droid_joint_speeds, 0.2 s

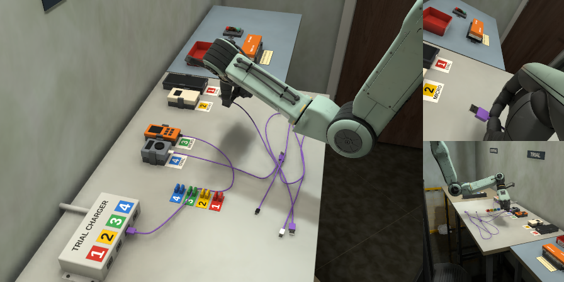R joints 2 10 99 -42 -101 84, 555 -159 948, 12 -8 -99, -9 -99 7, 0, tips 22 46 129, 25 63 131, 8 54 77, -13 51 68. Torso joints 766. Base. Camera 101 768 1620, 38 -68 -62, -87 -49 1

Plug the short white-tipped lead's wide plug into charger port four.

[-0.01, 0.00, 0.00, 0.00, 0.00, 0.01, 1.00, 0.000, 0.000, 0.000, 0.000, 0.000, 0.000, 0.000, 0.000, 0.000, 0.000, 0.000, 0.000, 0.000, -0.060, -0.001, 0.17]
